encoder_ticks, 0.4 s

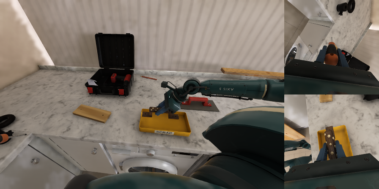R joints 53 90 -70 124 -81 43 -31, 387 -285 109, 33 50 -80, 83 -56 -1, 25. L joints 96 78 -84 140 -116 78 149, 420 272 248, 64 0 -77, 76 -10 64, 32. Torso joints 493. Base. Head -28 39. Camera 104 -40 521, 68 -36 -64, -47 -88 0
2648,3072,1256,3457,1128,2536,1697,25,3139,2935,1095,3643,731,2939,3743,32,493,0,0,2048,1729,2497

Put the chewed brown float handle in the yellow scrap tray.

2638,3081,1248,3454,1135,2522,1677,0,3139,2935,1095,3644,731,2939,3744,0,493,0,0,2048,1729,2497
